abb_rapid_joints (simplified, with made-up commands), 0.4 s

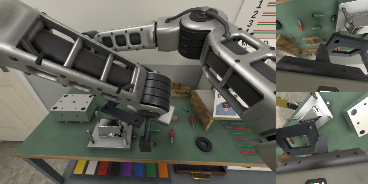R joints 109 10 -110 71 -66 87 -76, 493 -44 154, -7 -7 -99, 73 67 -10, 0. L joints 125 -12 -110 105 82 -55 79, 355 -162 151, 48 -26 -84, 67 73 15, 0. Torso joints 396. Base. Head -21 36. Camera 123 -31 444, 75 -28 -59, -35 -94 0
T_ROB_R: MoveAbsJ [108.7,9.9,-109.7,71.1,-66.1,87.1,-76.4], v10, fine, tool0;
T_ROB_R: g_MoveTo 0.0;
T_ROB_L: MoveAbsJ [125.0,-12.1,-109.9,104.8,81.9,-55.1,78.8], v10, fine, tool0;
T_ROB_L: g_MoveTo 0.0;
Set_torso [396.1];
Set_base [0.0,0.0,0.0];
Set_head [-20.7,36.4];

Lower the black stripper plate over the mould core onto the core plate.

T_ROB_R: MoveAbsJ [108.4,0.5,-106.8,67.2,-65.7,89.6,-82.7], v200, fine, tool0;
T_ROB_R: g_MoveTo 0.1;
T_ROB_L: MoveAbsJ [128.7,-9.6,-111.2,108.6,84.5,-60.6,89.9], v150, fine, tool0;
